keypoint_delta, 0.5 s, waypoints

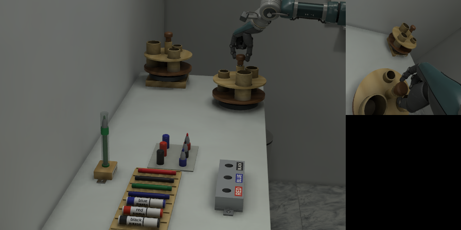R 254 544 1988, -1 100 1, -61 -1 80, 20, tips 8 24 124, 22 74 126, 6 45 70, -10 42 62, -21 40 56. Base. Camera 723, 1 36 93, 100 -2 0

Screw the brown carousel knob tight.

R500500500488500516512500484t502526498i502474495m500500499r500500500l500500500 B500499499
